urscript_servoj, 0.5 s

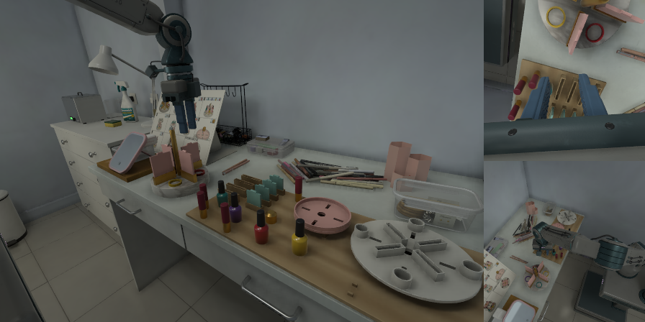R joints -55 49 -62 97 48 64 49, 573 136 207, 1 0 -100, 94 33 1, 34. Torso joints 512. Base. Camera 177 -368 349, 72 59 -37, 61 -79 -7
servoj([-0.9655, 0.8522, -1.0790, 1.6954, 0.8310, 1.1165, 0.8638])
rq_move(176)
set_torso([0.512])
set_base([0.000, 0.000, 0.0000])

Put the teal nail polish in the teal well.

servoj([-0.7472, 0.8438, -0.9521, 1.8488, 0.8583, 0.9181, 0.3192])
set_base([0.000, 0.000, 0.0003])
